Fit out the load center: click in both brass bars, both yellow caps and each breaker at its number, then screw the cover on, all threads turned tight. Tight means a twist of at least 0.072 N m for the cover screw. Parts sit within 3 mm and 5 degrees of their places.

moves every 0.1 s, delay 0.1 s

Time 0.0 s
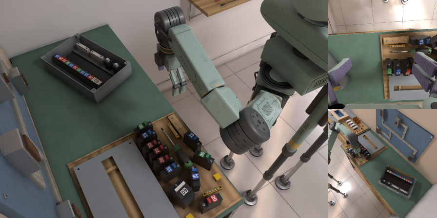C553 R502675414500600500545500411120e548644342

hold
B500499500
B501496501
B503491501
B504486502
B505481503
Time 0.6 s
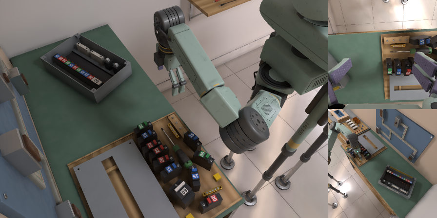C553 R501675415500600500546500411120e547644343

B506477504
B507474504
B508471504
B509467505
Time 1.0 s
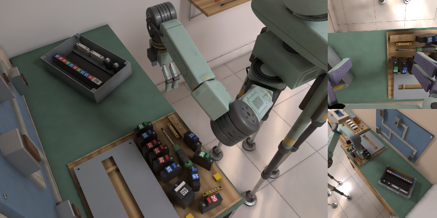C553 R495675420500600500546500411120e542644349

B510463505
B511461506
B512459506
B512457507
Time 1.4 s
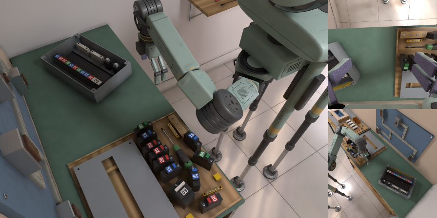C553 R485675429500600500548500412120e533644359

B512455506
B512455507
B513453507
B513453507
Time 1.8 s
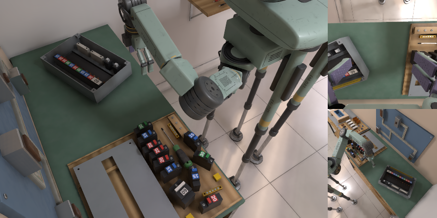C553 R471675441500600500550500413120e518644373

B513454507
B513456507
B513456507
B512458506
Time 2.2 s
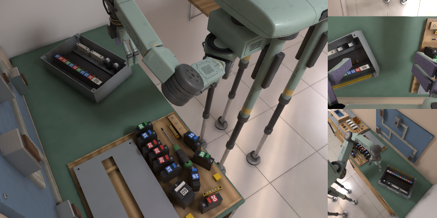C553 R459675451500600500551500414120e509644382

B510461505
B510463505
B509466505
B509469505
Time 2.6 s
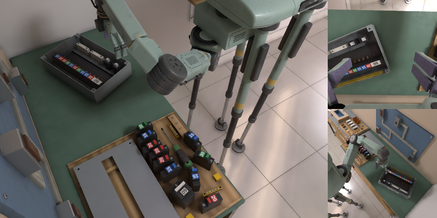C553 R447675461500600500553500415120e498644393

B507473504
B506477504
B505481503
B504485502
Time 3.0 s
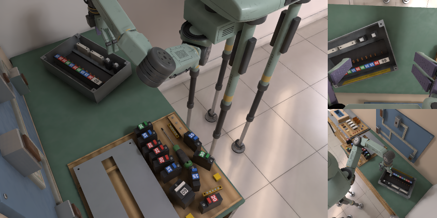C553 R438675468500600500554500416120e490644401

B503490501
hold
hold
hold
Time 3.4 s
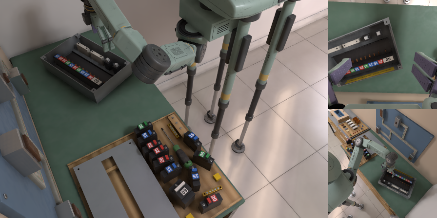C553 R435675470500600500554500416120e488644403

hold
hold
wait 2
R504494495500498500500
R510489487500496500466
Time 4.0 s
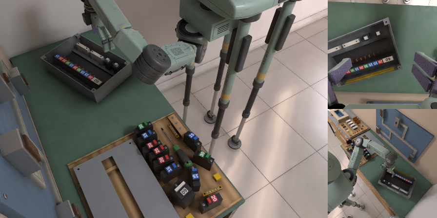C553 R435675469500600500554500416120e488644402

R520490474500493500500
R528495462500489500500
R533499455500487500500
R535500454500487499500e551512479
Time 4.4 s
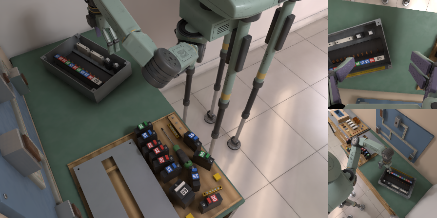C553 R442672460500600500562500421107e498645397

R536500453500487499500e555511483
R535500454500486499500e563503491
R534500454500486499500e564501497
R535500454499487499500e567497504
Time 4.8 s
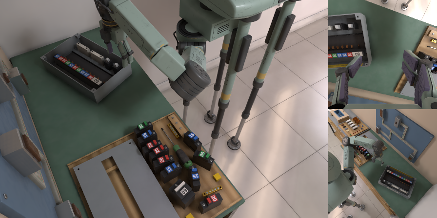C553 R456672441499600501576501435086e521649390

R534500455499487500500e561499508
R535500454499486499500e561496514
R535500454500486499500e555500515
R534499454500487499500e551497520
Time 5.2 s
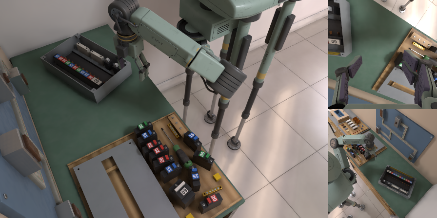C553 R471672422500600500587501451086e548649393

R534500454499487500500e546499521
R534500454499487500500e540500521
R535500454499487500500e535500520
R534501455499487499500e528501517
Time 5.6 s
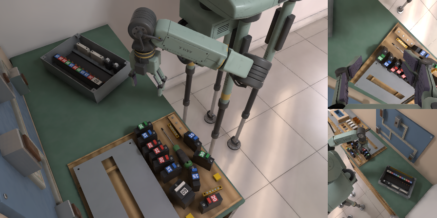C553 R485671403499600501595501468086e567649401

R534502454499486499500e523503514
R533503454500486500500e519502514
R534503453500487500500e516502512
R534504454499487499500e512502509
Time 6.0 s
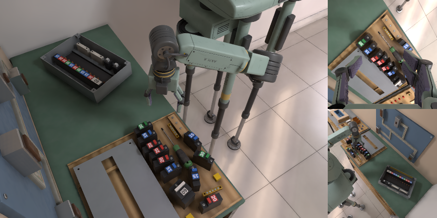C553 R499672384499600501599501487086e577650407

R534506454499487499500e510500508
R534508454499486499500e508501506
R533510455499487500500e505501504
R532513455499487500500e503501502
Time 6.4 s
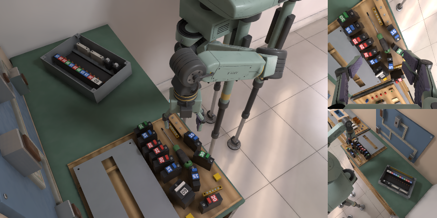C553 R514674366500600501600500506086e582651411

R532516455499487499500e501500501
R531520457499488499500e499501499
R529526459499488500500e499507496
R526531462499489500500
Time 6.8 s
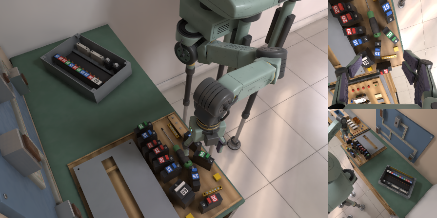C553 R529682346500600501597500525086e582653411

R522539467499491499500
R516543475499493499500
R509539485
R503529493499498500500
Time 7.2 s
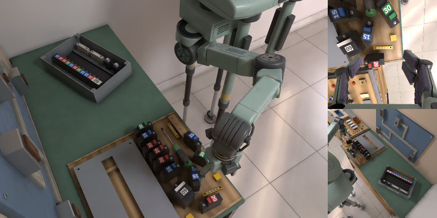C553 R538698334500600501593500537086e583661408

R499515498
R499506499
hold
R499500500
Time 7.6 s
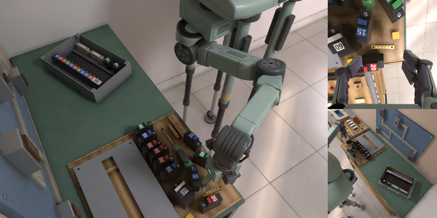C553 R538703333500600500592500538086e584662407

hold
hold
R501506500
R502515499
R501529499
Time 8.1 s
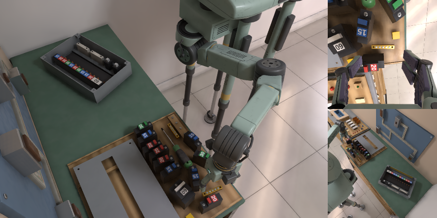C553 R538704333500600500593500538086e584663408

R500537500
R500538500
R500534500
R500525500
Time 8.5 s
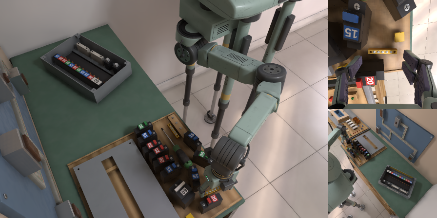C553 R538717332500600500593500538086e587669407

R500515501
R500506500
hold
hold
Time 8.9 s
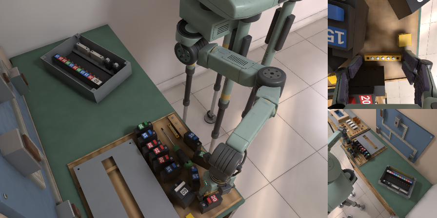C553 R538725332500600500593500538086e588673408

R500500500500500500478
hold
hold
hold
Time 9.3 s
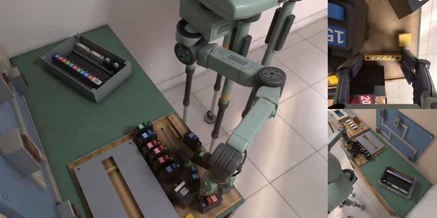C553 R538725332500600500593500538078e588673407

hold
hold
hold
hold
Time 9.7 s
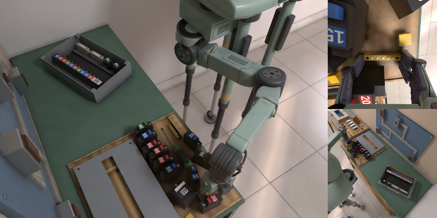C553 R538725332500600500593500538073e588673407

R500498500
R500489500
R500478500
R500463500
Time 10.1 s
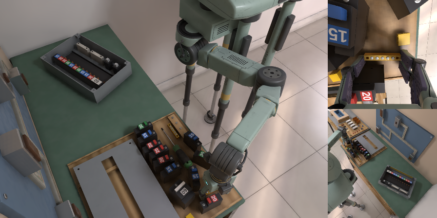C553 R539722332500600500592500538073e588672407

R498453502
R491455512500502500500
R482465525500504500500
R473478536500507500500
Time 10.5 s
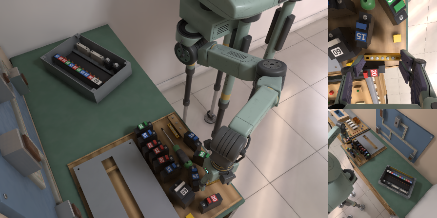C553 R536705335500600500593500536073e586664408

R467486544500508500500
R464494548501509500500
R465498547501509500500
R463500548501509501500
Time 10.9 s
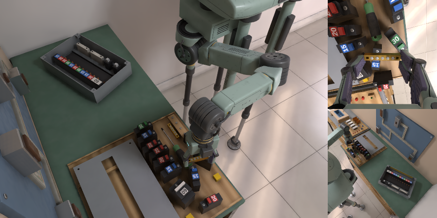C553 R523700353501600499597500526073e588660412

R464500548501509501500e499495501
R463500549501509501500e496492499
R464500548501509500500
R464501548501509500500
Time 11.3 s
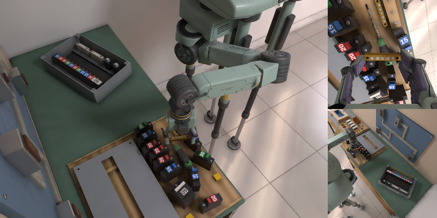C553 R508700373500600499599500514073e588657413

R463501548501509501500
R464500547501508501500
R463500548501509501500e478488488
R463500548501509500500e474485487
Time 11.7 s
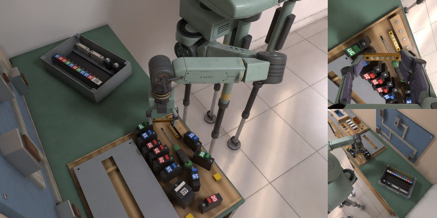C553 R492700395500600499600500500073e580653408

R463500549501509500500e468494479
R464500548501509501500e463502474
R463500548501509501500e458500475
R463500548501509501500e450503474
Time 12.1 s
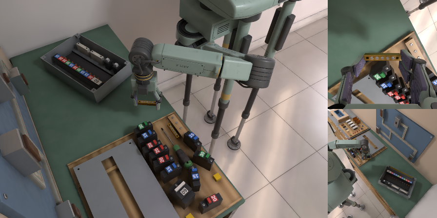C553 R479700412500600499599499488073e570651402

R463500548501509500500e445499477
R463500548501509501500e439501479
R464500548501508501500e436499485
R463500548501509501500e430503488
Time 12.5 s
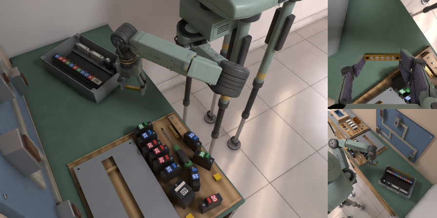C553 R464700432500600499597499476073e548650393

R463500548500509500500e427503493
R463500549500509501500e424506499
R463500549500509501500e426506506
R463500548501509501500
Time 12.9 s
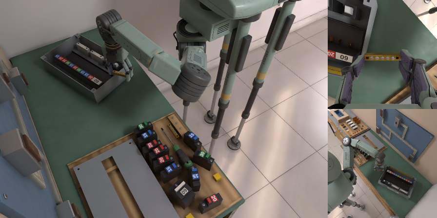C553 R450700451500600499593499464073e518651390

R463500548501509500500
R464500547501508501500e436506523
R464500548500509501500e437510526
R464501547500509501500
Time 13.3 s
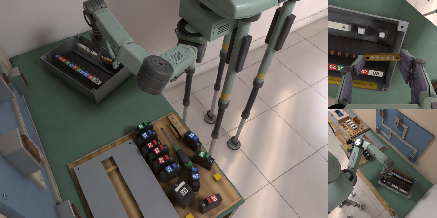C553 R435700471500600500588499453073e490651398

R464500547500509501500
R465503546501508501500
R466508543501508501500
R475513532501506501500
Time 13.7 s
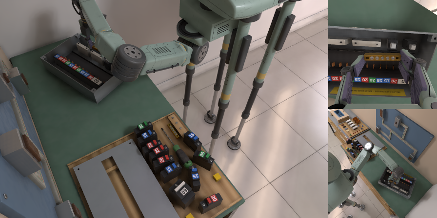C553 R420701490501600500582499442073e469652412

R485516519500503501500
R493512507
hold
hold
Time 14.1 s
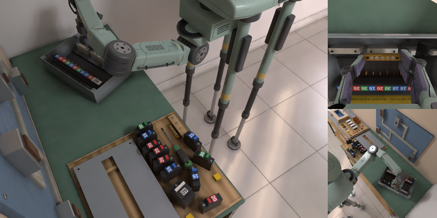C553 R415706498500600499579500439073e460654420

hold
hold
R500507499
R500513499
R500516499
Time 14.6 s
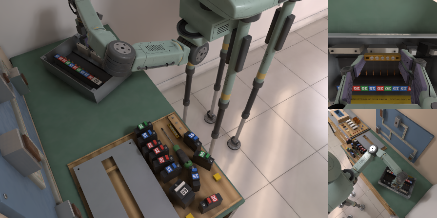C553 R415707498500600500579500439073e460654420

R500514499
R500513500
R500513500
R500512500
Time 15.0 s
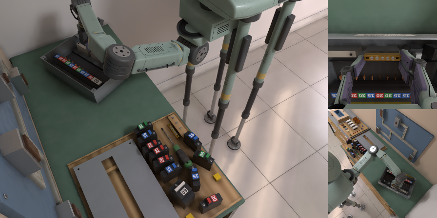C553 R415713497500600500579500439073e459657419

R500515500
hold
hold
R499507499500500500500
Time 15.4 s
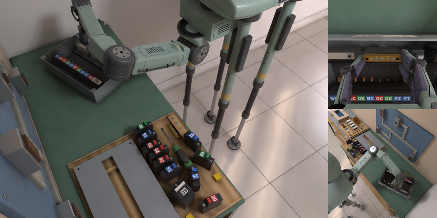C553 R415714497500600500579500439073e459658419

R499502499
R499498500
R499495500
hold
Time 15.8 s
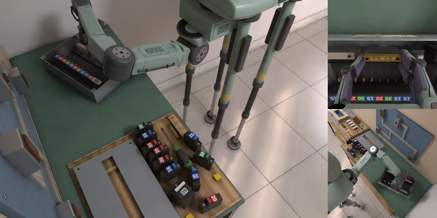C553 R415714497500600500579500439073e459658419

hold
R499495500500500500510
R499495500500500500509
hold
hold
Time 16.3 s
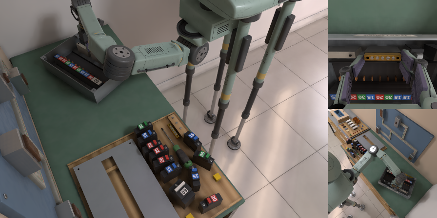C553 R415713497500600500579500439079e459657419

R501495498500499500500
R503485496500498500500
R510477487500491500497
R519473475500482500500
